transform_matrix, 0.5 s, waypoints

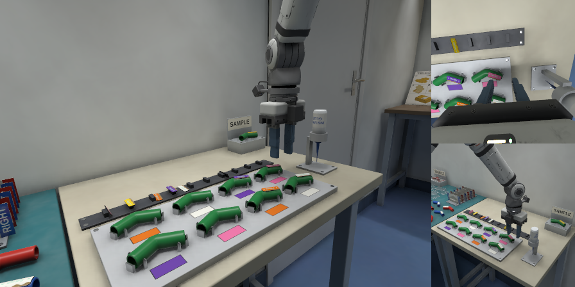R 560 -122 69, 0 0 -100, 22 -97 0, 41. Camera 113 238 235, 89 -37 -25, -39 -92 -4
matrix: 0.974 0.224 0.004 0.560 0.224 -0.975 0.000 -0.122 0.003 0.001 -1.000 0.069; gripper: 0.041

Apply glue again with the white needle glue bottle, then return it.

matrix: 0.410 0.912 0.000 0.556 0.912 -0.410 0.004 -0.171 0.004 -0.002 -1.000 0.099; gripper: 0.046
